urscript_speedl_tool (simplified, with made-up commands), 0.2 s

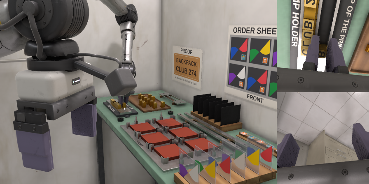R -105 156 338, 0 100 0, -35 0 -94, 94. L -86 389 1324, -13 94 31, 92 0 39, 16. Base. Camera 1326, 0 25 97, 100 2 0

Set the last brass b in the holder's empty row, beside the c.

right: speedl(in_tool([0.000, 0.000, 0.000, 0.00, 0.00, 0.00]), a=5)
right: rq_move(0)
left: speedl(in_tool([-0.016, -0.001, 0.017, 0.00, 0.00, 0.00]), a=5)
left: rq_move(255)
set_base([0.000, 0.000, 0.00])
